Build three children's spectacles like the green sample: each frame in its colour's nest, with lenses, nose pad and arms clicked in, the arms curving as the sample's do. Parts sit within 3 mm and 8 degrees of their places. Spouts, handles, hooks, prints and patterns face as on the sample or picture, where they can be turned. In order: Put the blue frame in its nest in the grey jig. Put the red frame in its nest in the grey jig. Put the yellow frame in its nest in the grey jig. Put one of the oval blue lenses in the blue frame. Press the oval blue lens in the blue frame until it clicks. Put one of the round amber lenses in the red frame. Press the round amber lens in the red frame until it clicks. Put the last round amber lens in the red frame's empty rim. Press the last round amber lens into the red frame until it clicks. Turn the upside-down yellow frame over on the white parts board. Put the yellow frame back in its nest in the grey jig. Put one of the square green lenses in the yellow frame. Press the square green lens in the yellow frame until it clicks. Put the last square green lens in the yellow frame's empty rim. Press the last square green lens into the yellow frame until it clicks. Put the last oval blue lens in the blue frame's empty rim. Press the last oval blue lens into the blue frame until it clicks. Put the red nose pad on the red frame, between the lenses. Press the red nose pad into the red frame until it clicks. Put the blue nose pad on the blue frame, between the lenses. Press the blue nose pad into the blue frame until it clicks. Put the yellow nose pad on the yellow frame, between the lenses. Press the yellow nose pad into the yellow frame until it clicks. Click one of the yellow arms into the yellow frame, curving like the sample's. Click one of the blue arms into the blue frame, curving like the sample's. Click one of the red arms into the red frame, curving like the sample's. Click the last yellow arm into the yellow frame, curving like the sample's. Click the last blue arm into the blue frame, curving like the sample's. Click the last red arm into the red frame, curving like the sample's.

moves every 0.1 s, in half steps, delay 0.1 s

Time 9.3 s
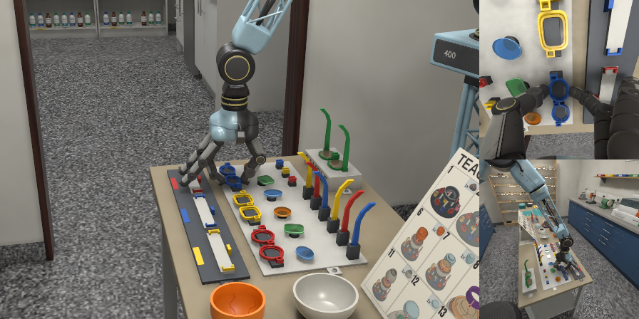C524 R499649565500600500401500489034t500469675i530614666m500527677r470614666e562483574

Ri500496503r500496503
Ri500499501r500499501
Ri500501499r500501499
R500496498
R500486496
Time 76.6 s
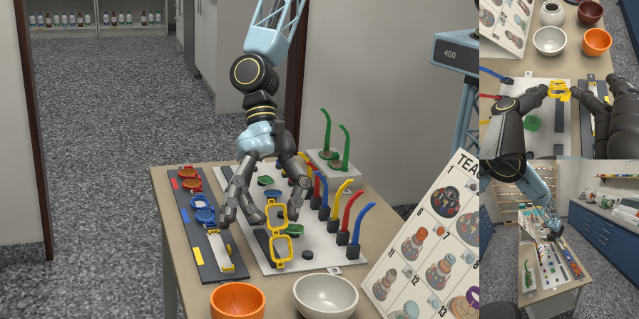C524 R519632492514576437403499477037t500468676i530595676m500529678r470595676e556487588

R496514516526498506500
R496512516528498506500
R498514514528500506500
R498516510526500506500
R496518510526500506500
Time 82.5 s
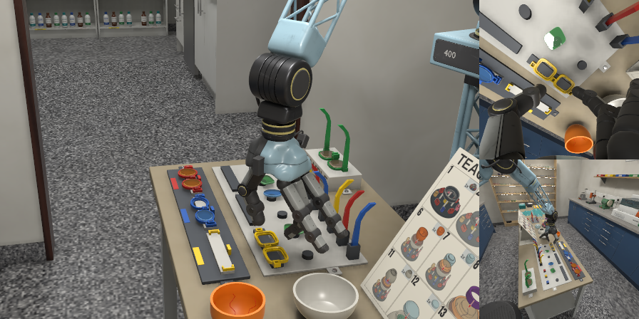C524 R519636489501600499583499444048t500463676i530625657m500535678r470621660e572484551

R502502488500418502500r500503497
R504508488500424500500
R502514488500432500500
R502524490500446500500r500503497
R502532492500458502500
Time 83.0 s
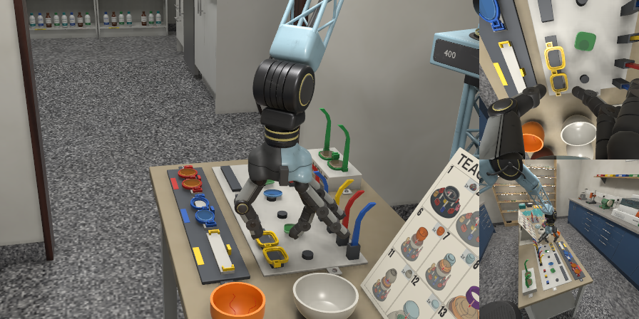C524 R519638486500600500600500509048t500463676i530625657m500535678r470620661e567488556

R502534496498476500500r500503497
R502526498498490500500r500503497
R500514502r500503497
Rr500507494
R500500500
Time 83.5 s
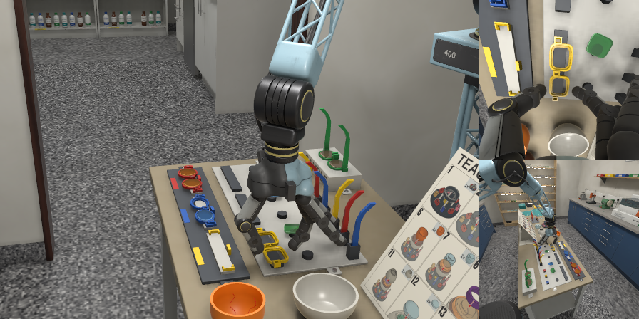C524 R520645486500600500597500525048t500463676i530625657m500535678r470618663e563494556

Rr500507494
hold
hold
hold
R502510500
R502520500
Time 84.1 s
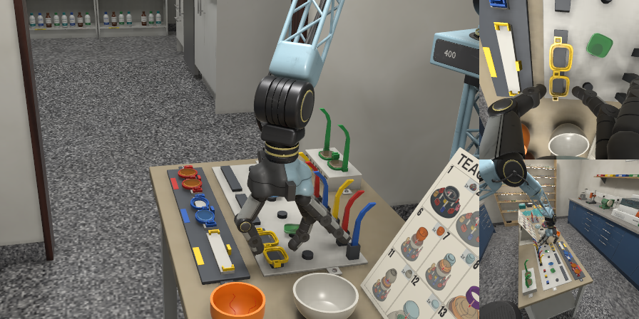C524 R520645486500600500597500524048t500463676i530625657m500535678r470625657e563494556

R502524500
R500518500
R500510500
hold
hold
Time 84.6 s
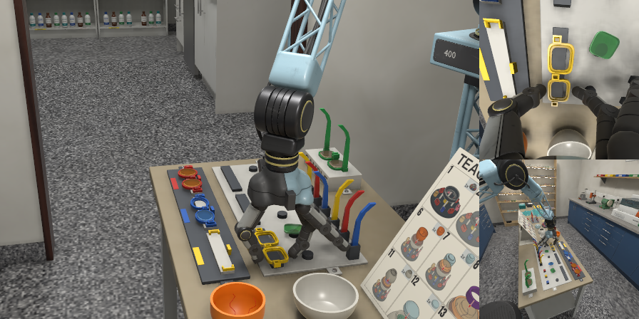C524 R520649486500600500597500524048t500463676i530625657m500535678r470625657e563497555

Rt500503500m500496500
Rt500504500m500495500
Rt500504500m500495500
R500502500t500504500m500495500
Rt500502500m500495499
Rt500509498i500497503m500484496r500497503
Rt500516495i500493506m500474491r500493506
Rt500519494i500493506m500472490r500491508
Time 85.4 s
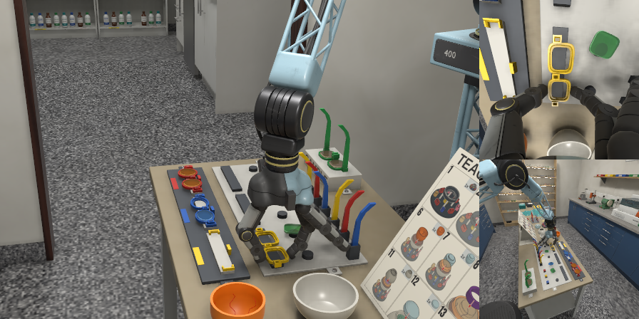C524 R520649486500600500597500524038t500467676i530624658m500529678r470623658e563497555

R500500500t500520494i500492506m500472490r500492507
Ri500492506r500492506
Ri500492506r500492506
Ri500492505r500494504
Ri500492505r500495503
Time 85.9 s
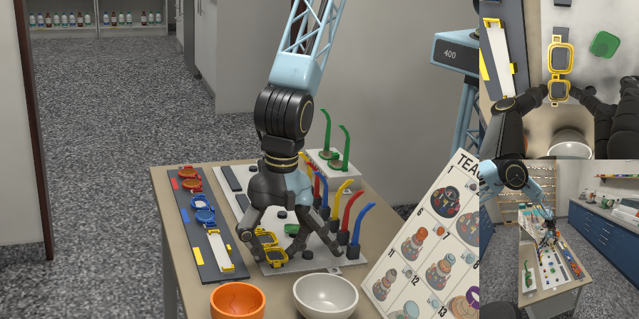C524 R520649485500600500597500524037t500468675i530613667m500528677r470612667e563497555

R500492500i500492505
R500480500i500492505r500496502
R498460502502510502500r500495503
R492442504502524500500r500494503
R486438504502544500500
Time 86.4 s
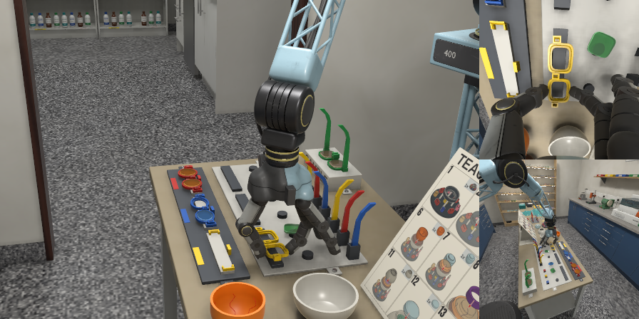C524 R519644486499600500598501520037t500469675i530600674m500529678r470604672e565492555

R478450510502564500500
R474466510502576500500r500496502
R472480510502582500500
R472490510502584498500
R472498512502584498500r500497501
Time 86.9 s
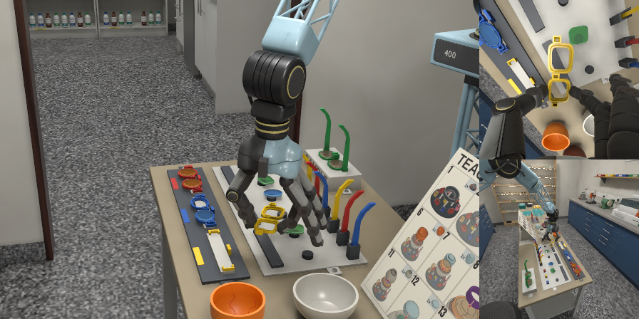C524 R514634488500600501594500465037t500469675i530600675m500529678r470598675e569487553

R470504512504584498500e512512472
R472508510504584498500
R472510510502584500500
R472512512502584500500
R472512514500584498500
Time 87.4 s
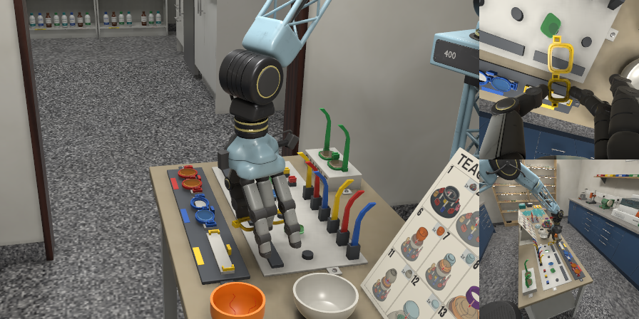C524 R506635491504600502536500407037t500469675i530600675m500529678r470595676e571491546

R472512510500584498500
R472512512500584498500
R472512512500584498500
R472512512498584500500
R472512512498584500500
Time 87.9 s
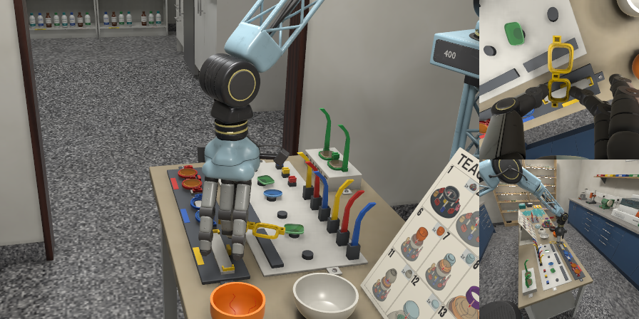C524 R499638493506600498468500405037t500469675i530600675m500529678r470595676e570496544

R474512512498584500500
R474512512498582498500
R476512510498576498500
R478512510498566500500
R484514506498548500500
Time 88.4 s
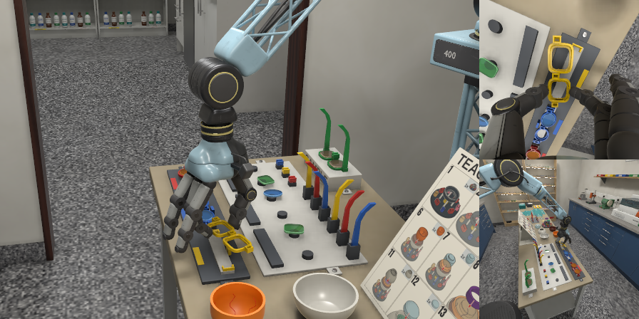C524 R492641496504600493412500453037t500469675i530600675m500529678r470595676e570499541

R492518504500528500500
R496516502500512500500
R498508500500504502500
hold
hold
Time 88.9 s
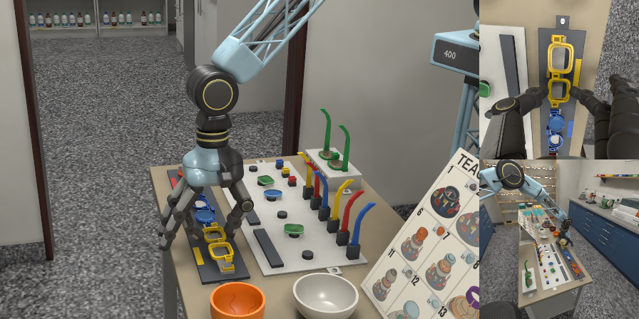C524 R490645497502600491403500476037t500469675i530600675m500529678r470595676e570502539

hold
hold
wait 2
R502508500498502500500
R502514500
R502518502
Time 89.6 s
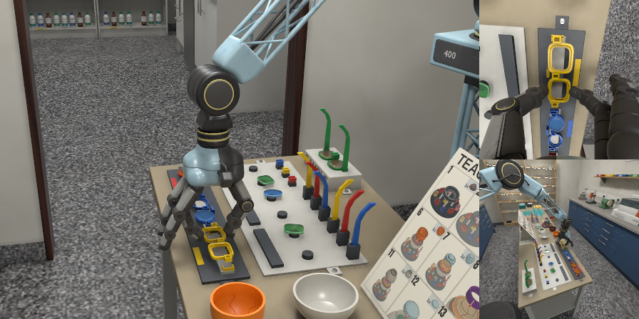C524 R490646497502600491403499477037t500469675i530600675m500529678r470595676e569503540

R500514500500500502500
R500510500
Rt500515496m500478493r500499500
Rt500505499m500492498r500499500
Rt500499500m500500501r500501500
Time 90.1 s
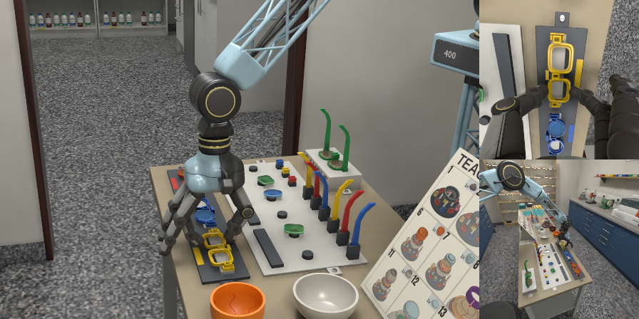C524 R490648497501600491403499477037t500469675i530600675m500529678r470595676e569504539

Rm500501500r500501500
Rt500499500
Rt500499500m500500499
Rt500497500m500502499
Rt500496500
